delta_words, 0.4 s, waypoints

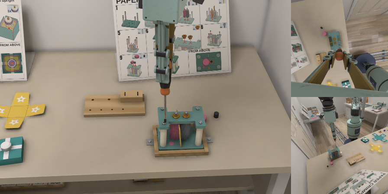R 45 583 824, 0 100 -1, -26 -1 -97, 30. Base. Camera 869, 0 63 77, 100 0 0

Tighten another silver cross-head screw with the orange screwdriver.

R right 4 down 8 tipaway 1 cw 40 close 9 B500500500
